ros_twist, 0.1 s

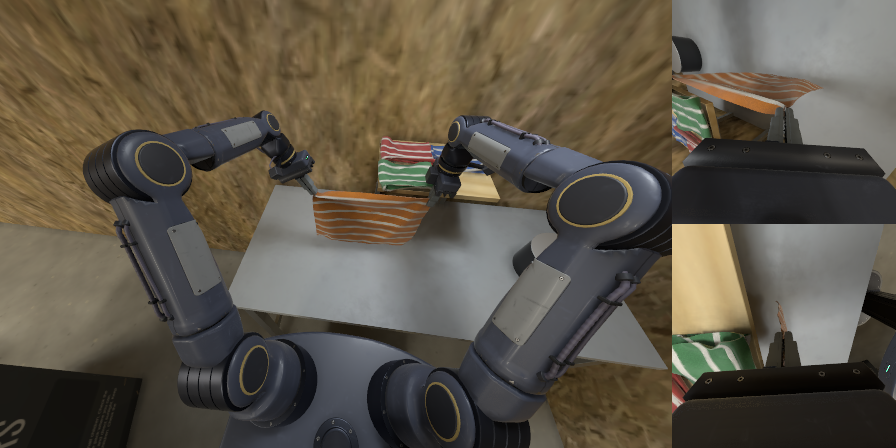R 552 -206 300, 0 5 -100, -100 0 0, 2. L 550 156 300, 0 -50 -86, -1 86 -50, 2. Base. Head 8 52. Camera 49 11 790, 61 9 -79, 14 -99 0

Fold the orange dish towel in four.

right_twist: {linear: {x: -0.066, y: 0.003, z: -0.075}, angular: {x: 0.00, y: 0.00, z: 0.00}}
right_gripper: {position: 0.000}
left_twist: {linear: {x: -0.065, y: 0.006, z: -0.060}, angular: {x: 0.00, y: 0.00, z: 0.00}}
left_gripper: {position: 0.001}
cmd_vel: {linear: {x: 0.000, y: 0.000}, angular: {z: 0.00}}
head: {pan: 0.00, tilt: 0.00}
